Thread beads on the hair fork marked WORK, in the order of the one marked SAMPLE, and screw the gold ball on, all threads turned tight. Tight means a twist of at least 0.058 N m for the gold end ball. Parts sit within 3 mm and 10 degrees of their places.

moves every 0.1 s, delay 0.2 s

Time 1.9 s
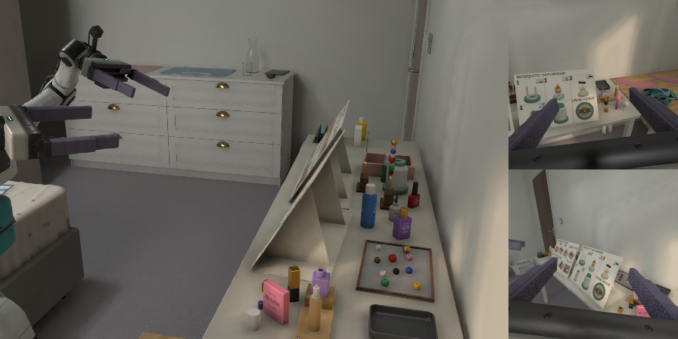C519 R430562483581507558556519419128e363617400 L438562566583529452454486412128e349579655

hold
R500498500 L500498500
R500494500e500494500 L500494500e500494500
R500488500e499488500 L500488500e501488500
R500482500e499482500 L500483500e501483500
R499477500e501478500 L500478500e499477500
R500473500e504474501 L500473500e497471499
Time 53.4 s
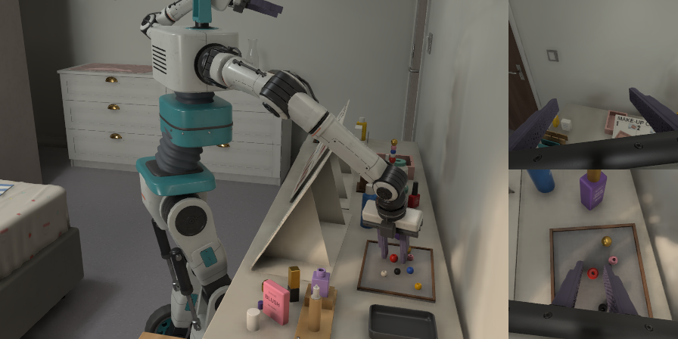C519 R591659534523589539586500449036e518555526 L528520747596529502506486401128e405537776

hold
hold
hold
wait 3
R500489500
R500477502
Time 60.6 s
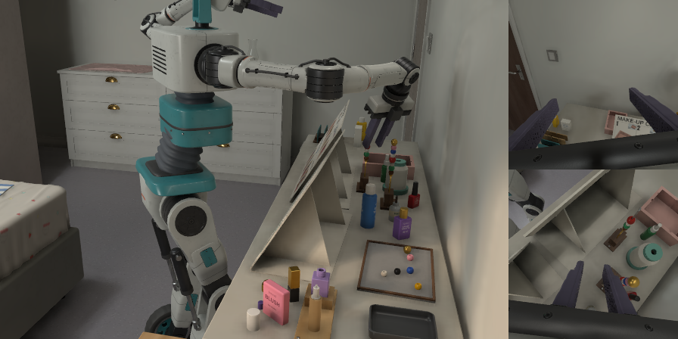C519 R592612615484589543593499536035e539551542 L528520747596529502506486401128e405537776

R495512450498509501497
R496514451497514501500
R496515451497517500500
R495516450497517500500
R496516450497517501500
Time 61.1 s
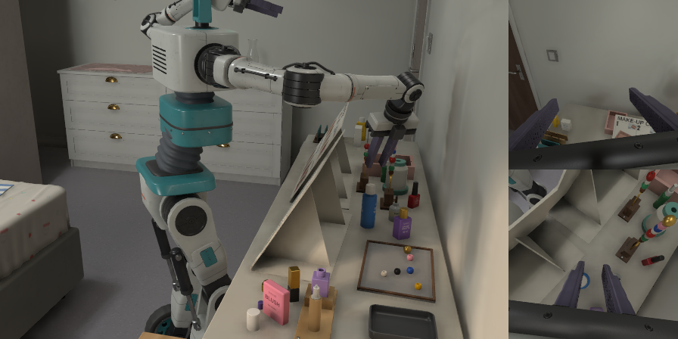C519 R588619588490590542598501521032e524552529 L528520747596529502506486401128e405537776

R496518451497517501500
R496519451497517500500
R496519451497516500500
R496519451497517501500
R496519451497518501500
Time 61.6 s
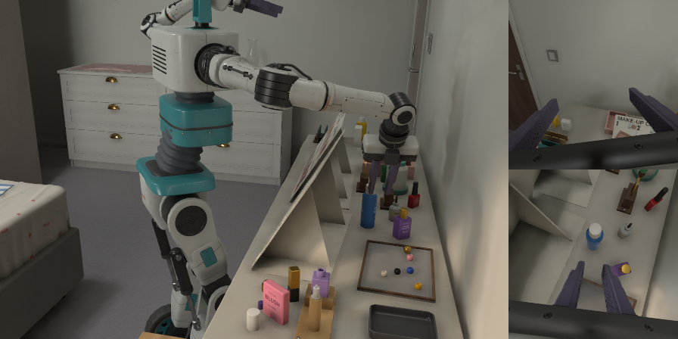C519 R586628563502592539600502491032e512551523 L528520747596529502506486401128e405537776

R495520451497518500500e485500494
R495520451497518500500e487501495
R496519451496517500500e492500496
R497520454497517500500e496499498
R496523459497516500500e500500500
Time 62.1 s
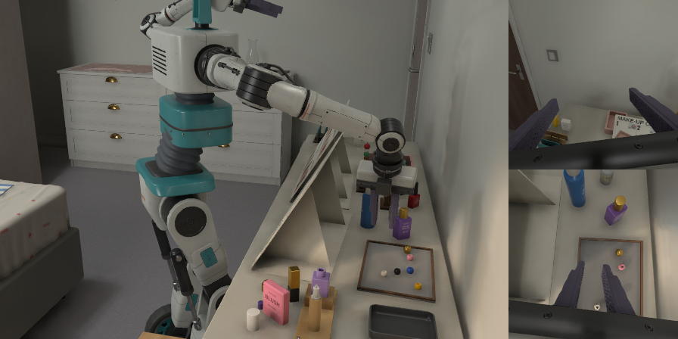C519 R583639535513594532591502458032e504550520 L528520747596529502506486401128e405537776

R497523470497512500500e505502501
R498522484e509503503
R500516493e509503503
R500507498e505501501
Re501500500
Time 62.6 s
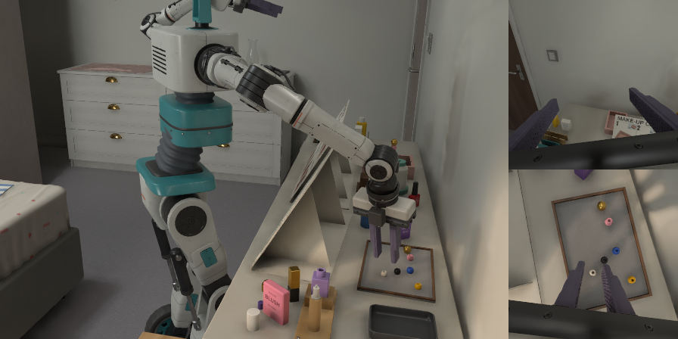C519 R581651516519595525578500438032e505551521 L528520747596529502506486401128e405537776

R500500501500500500500
hold
hold
R501507500
R501514500
R501516501
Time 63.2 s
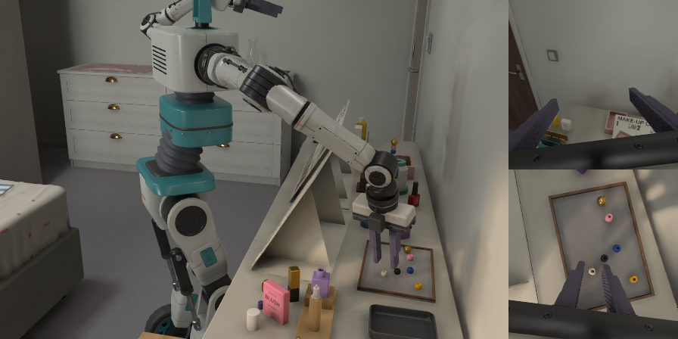C519 R581653516519595524578500438032e506551521 L528520747596529502506486401128e405537776

R500514500
R500508500
hold
hold
R500500500500500500468
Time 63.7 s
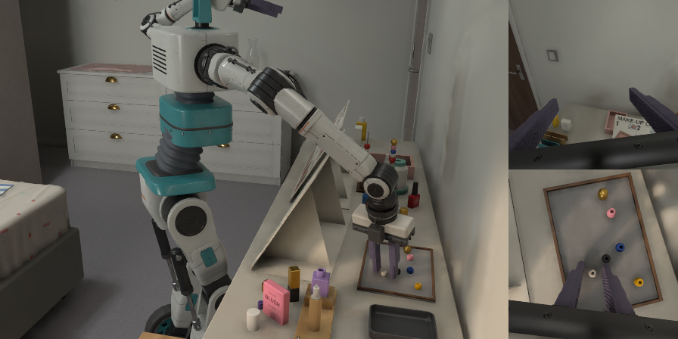C519 R581660516519595524578500438032e511553523 L528520747596529502506486401128e405537776

hold
hold
hold
hold
hold
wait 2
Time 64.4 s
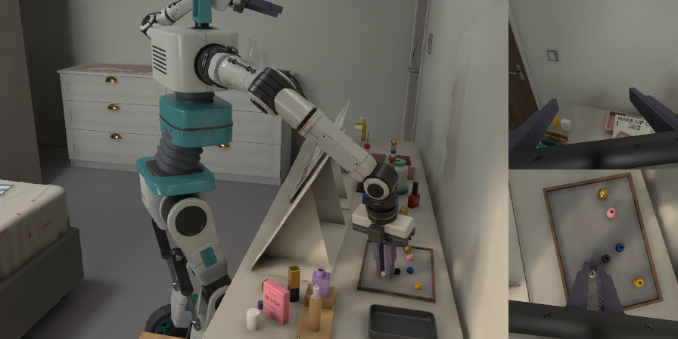C519 R581660516519595524578500438013e511553523 L528520747596529502506486401128e405537776

R500489500
R500477503
R501468515500498500500
R503464528500495500500e481495493
R504469539500492501500e488498496
R505476546501491501500e497500499
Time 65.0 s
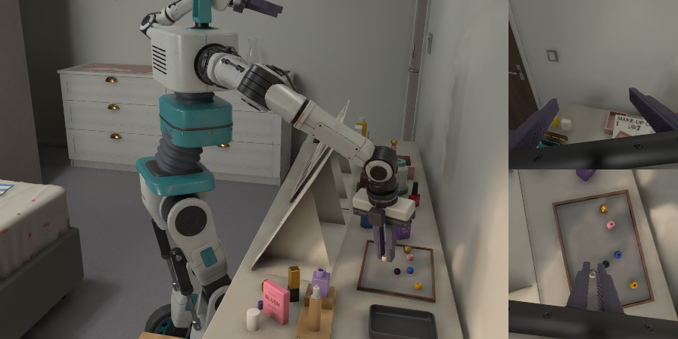C519 R582649521519595524580500440013e505550521 L528520747596529502506486401128e405537776

R505480550501491500500
R505480550501491500500
R505479550500490500500
R505479550500490500500
R505480549501491501500
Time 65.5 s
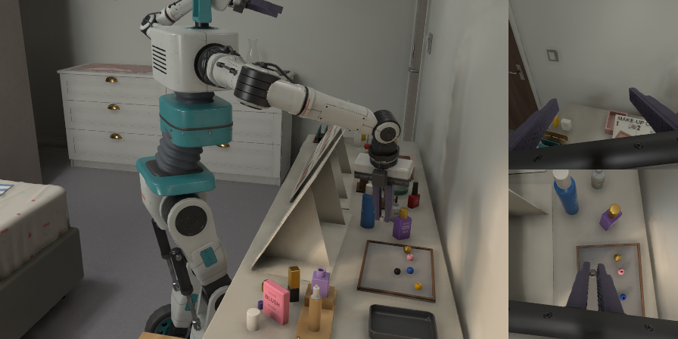C519 R585635546514595527589500454013e503549520 L528520747596529502506486401128e405537776

R505481550501491501500
R505482550501491500500
R505482550500491500500
R505483551500491500500
R505484551501491500500
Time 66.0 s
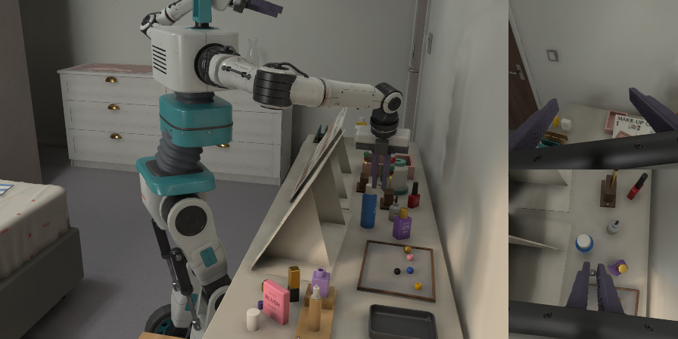C519 R588625574509595529596500471013e512550523 L528520747596529502506486401128e405537776

R506485550501491500500
R506485551501490500500e532499522
R505486552500490500500e533496524
R505488552500491500500
R505489551500491499500
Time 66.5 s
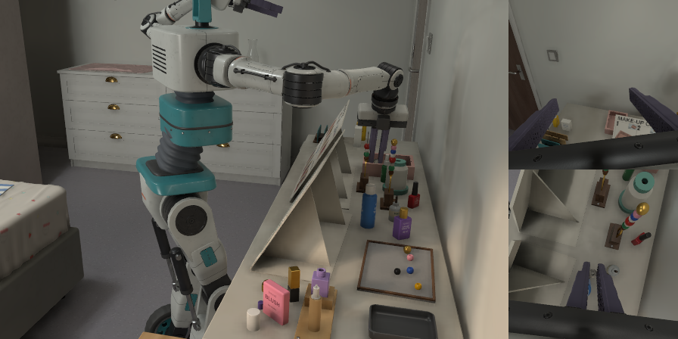C519 R591616603503595531599501489013e529552533 L528520747596529502506486401128e405537776

R505489551501491499500
R506489552501491500500
R505490552500491500500
R505491552500491499500
R506491552500491499500
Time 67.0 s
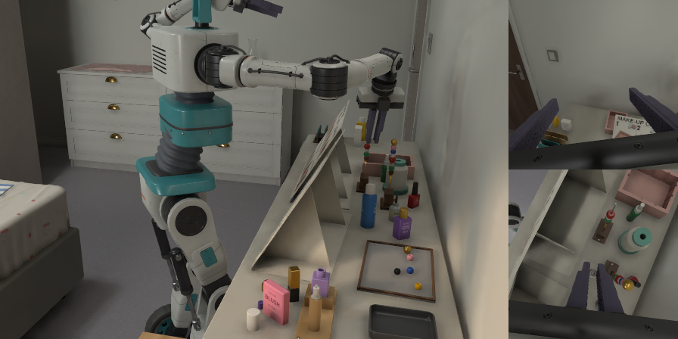C519 R594610632497595531600501507013e546550551 L528520747596529502506486401128e405537776

R506492550501491500500
R505494547501492500500e513493545
R503501535500495499500e509496535
R502507522
R501507510501499499500
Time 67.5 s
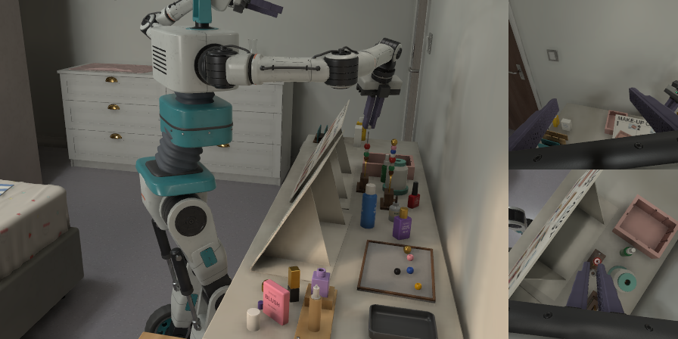C519 R598606659492595530597501523013e557548577 L528520747596529502506486401128e405537776

R501503502
hold
hold
R500504500
R500510500
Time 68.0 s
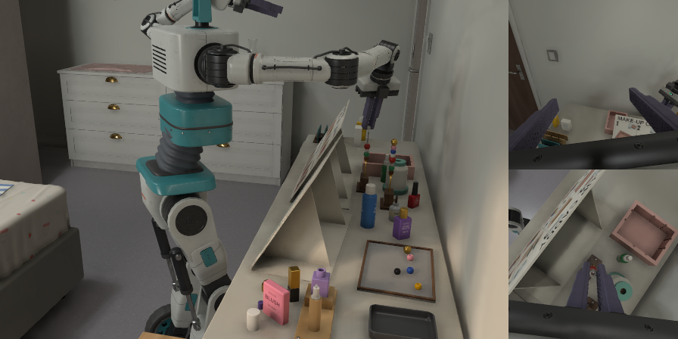C519 R598608663493595530597500524013e558549582 L528520747596529502506486401128e405537776

R500516500
R500519500
R501521500
R500522500
R500514500
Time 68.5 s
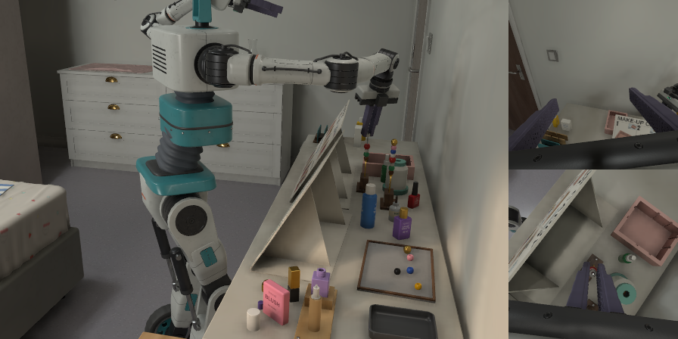C519 R598615663493595530597500524013e558552582 L528520747596529502506486401128e405537776

hold
hold
hold
hold
R500500500500500500516
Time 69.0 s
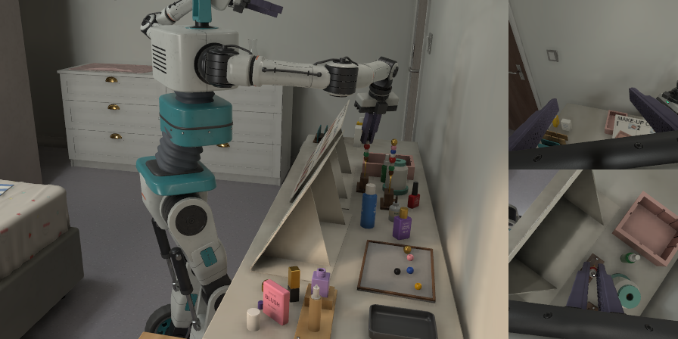C519 R598620663493595530597500524013e558555582 L528520747596529502506486401128e405537776

hold
hold
hold
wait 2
R500498500
R500488500
